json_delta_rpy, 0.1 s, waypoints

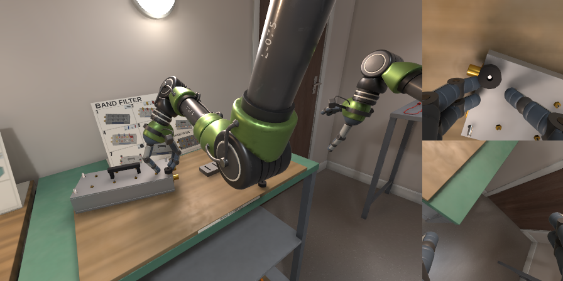R 395 -221 145, 67 -7 -74, 63 -48 62, 126, tips 0 -75 146, 12 74 147, -12 74 147. L 520 347 88, -1 0 -100, -14 99 0, 27, tips 0 23 146, 12 -22 147, -12 -21 147. Base. Camera -70 411 404, 86 -34 -38, -39 -92 -6

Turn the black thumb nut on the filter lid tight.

{"right": {"position": {"x": -0.5, "y": 0.1, "z": 0.2}, "index": {"index_x": 0.0, "index_y": -0.1, "index_z": 0.0}, "middle": {"middle_x": 0.0, "middle_y": -0.1, "middle_z": 0.0}}, "left": {"position": {"x": -40.4, "y": -15.2, "z": 0.4}, "rotation": {"roll": -0.7, "pitch": 0.1, "yaw": -0.1}, "grip": 0.20, "thumb": {"thumb_x": 0.0, "thumb_y": -1.3, "thumb_z": -0.3}, "index": {"index_x": 0.0, "index_y": 0.5, "index_z": -0.1}, "middle": {"middle_x": 0.0, "middle_y": 0.7, "middle_z": -0.9}}, "base": {"forward": 0.5, "left": -0.2, "turn_left": 0.0}}
